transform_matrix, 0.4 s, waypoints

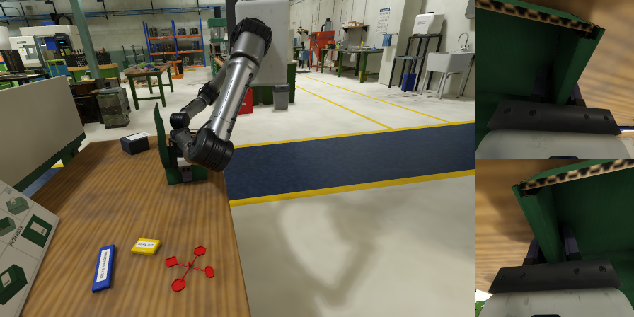R 383 -63 828, 0 0 -100, -24 97 0, 29. L 326 177 827, 0 0 -100, -23 97 0, 27. Base. Camera 77 1099 1332, 3 -90 -43, -100 -1 -6
right matrix: -0.971 -0.238 -0.001 0.383 -0.238 0.971 0.003 -0.063 0.000 0.003 -1.000 0.828; gripper: 0.029
left matrix: -0.972 -0.233 0.001 0.326 -0.233 0.972 -0.004 0.177 0.000 -0.004 -1.000 0.827; gripper: 0.027
base: 0.000 0.000 0.000

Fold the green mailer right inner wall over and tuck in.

right matrix: -0.972 -0.237 0.000 0.379 -0.237 0.972 0.001 -0.063 0.000 0.001 -1.000 0.859; gripper: 0.050
left matrix: -0.972 -0.233 0.001 0.322 -0.233 0.972 -0.003 0.176 0.000 -0.003 -1.000 0.858; gripper: 0.036
